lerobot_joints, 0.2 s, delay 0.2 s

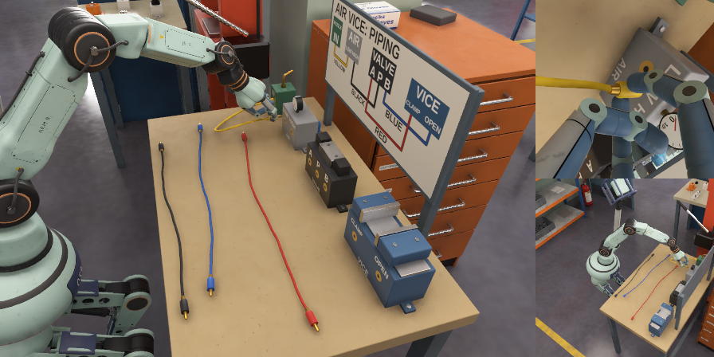R joints -25 25 82 -36 33 48, 643 222 80, 59 0 -81, 81 0 59, 19, tips 0 28 100, 14 3 143, -11 1 142. Torso joints 106. Base. Camera 342 -771 711, 22 73 -64, 96 -28 1
{"j1.pos": -24.8, "j2.pos": 24.5, "j3.pos": 82.2, "j4.pos": -35.7, "j5.pos": 32.8, "j6.pos": 48.0, "grip.pos": 14, "thumb_x.pos": 0.0, "thumb_y.pos": 27.6, "thumb_z.pos": 100.1, "index_x.pos": 14.4, "index_y.pos": 2.7, "index_z.pos": 143.4, "middle_x.pos": -10.5, "middle_y.pos": 1.4, "middle_z.pos": 142.0, "t1.pos": 106.5, "forward.pos": 0.0, "left.pos": 0.0, "turn_left.pos": 0.0}

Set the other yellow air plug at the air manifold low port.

{"j1.pos": -24.9, "j2.pos": 29.2, "j3.pos": 76.3, "j4.pos": -31.7, "j5.pos": 36.5, "j6.pos": 45.5, "grip.pos": 3, "thumb_x.pos": 0.0, "thumb_y.pos": 27.6, "thumb_z.pos": 100.2, "index_x.pos": 0.3, "index_y.pos": -0.5, "index_z.pos": 136.2, "middle_x.pos": 3.8, "middle_y.pos": 0.6, "middle_z.pos": 134.4, "t1.pos": 106.5, "forward.pos": -0.1, "left.pos": 0.0, "turn_left.pos": 0.0}
